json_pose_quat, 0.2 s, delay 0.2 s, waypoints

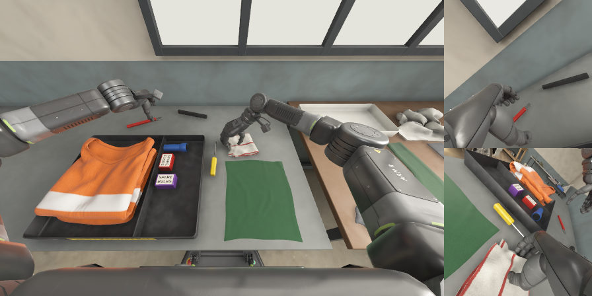R 525 -51 20, 0 -1 -100, -22 98 -1, 40, tips 14 19 124, 21 74 125, 4 75 126, -13 75 122, -28 77 109. L 603 303 147, 21 3 -98, -96 -17 -21, 71, tips 15 -4 124, 21 -90 125, 4 -90 125, -13 -90 122, -28 -92 108. Base. Head 0 50. Camera 95 1 561, 60 0 -80, 0 -100 0
{"right": {"position": [0.525, -0.051, 0.020], "rotation": [0.001, -0.109, 0.994, -0.006], "gripper": 0.040, "thumb": [0.014, 0.019, 0.124], "index": [0.021, 0.074, 0.125], "middle": [0.004, 0.075, 0.126], "ring": [-0.013, 0.075, 0.122], "little": [-0.028, 0.077, 0.109]}, "left": {"position": [0.603, 0.303, 0.147], "rotation": [0.079, -0.760, 0.641, -0.073], "gripper": 0.071, "thumb": [0.015, -0.004, 0.124], "index": [0.021, -0.090, 0.125], "middle": [0.004, -0.090, 0.125], "ring": [-0.013, -0.090, 0.122], "little": [-0.028, -0.092, 0.108]}, "base": [0.000, 0.000, 0.000], "head": [0.002, 0.874]}

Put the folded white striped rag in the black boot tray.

{"right": {"position": [0.525, -0.051, 0.016], "rotation": [0.001, -0.108, 0.994, -0.007], "thumb": [0.015, 0.019, 0.124], "index": [0.021, 0.075, 0.125]}, "left": {"position": [0.603, 0.302, 0.148], "rotation": [0.080, -0.757, 0.645, -0.071], "thumb": [0.015, -0.003, 0.124], "ring": [-0.013, -0.091, 0.122]}}
